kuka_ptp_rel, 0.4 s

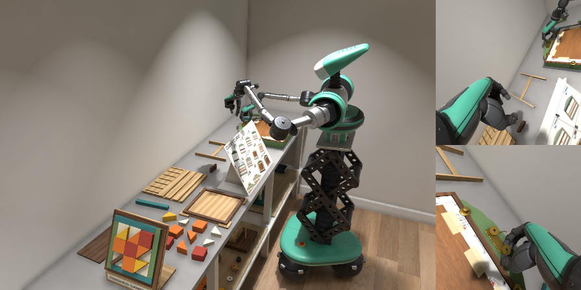R joints 54 36 -39 56 64 -56 -22, 652 -313 74, -1 0 -100, 91 40 -1, 18, tips 15 30 124, 23 64 125, 6 63 124, -10 40 63, -21 39 57. L joints 77 58 -49 98 84 -81 1, 532 237 350, 0 0 -100, -82 57 0, 20, tips 15 -22 124, 15 -71 125, 6 -43 74, -10 -41 66, -21 -39 60. Torso joints 303. Base. Camera -193 2071 1089, 37 -82 -43, -91 -41 0

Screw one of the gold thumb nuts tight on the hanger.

R: PTP_REL {A1 -2.25, A2 -2.84, A3 -2.59, A4 9.84, A5 -35.05, A6 -10.88, A7 59.60}
R: GRIP(2.8)
R: SET_thumb({thumb_x 0.3, thumb_y 2.3, thumb_z -0.5})
R: SET_index({index_x 0.0, index_y -3.0, index_z -0.5})
R: SET_middle({middle_x 0.0, middle_y -0.9, middle_z 0.1})
R: SET_ring({ring_x 0.4, ring_y -0.2, ring_z -4.7})
R: SET_little({little_x -0.3, little_y 0.5, little_z -2.4})
L: PTP_REL {A1 -0.03, A2 0.04, A3 0.02, A4 -0.03, A5 0.04, A6 0.03, A7 -0.06}
L: GRIP(19.6)
